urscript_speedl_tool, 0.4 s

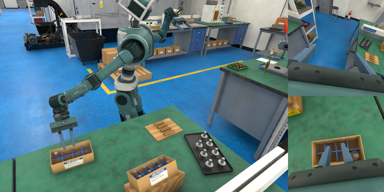R -317 624 595, 29 81 -52, -86 -2 -51, 30. L 339 239 1465, 62 48 -62, -72 4 -69, 110. Base. Camera 726, 2 51 86, 100 -4 0

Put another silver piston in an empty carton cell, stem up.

speedl(in_tool([0.088, -0.213, 0.064, 0.14, 0.01, -0.19]), a=5) # right
rq_move(186) # right
speedl(in_tool([0.000, 0.000, 0.000, 0.00, 0.00, 0.00]), a=5) # left
rq_move(0) # left
set_base([0.000, 0.000, 0.000])
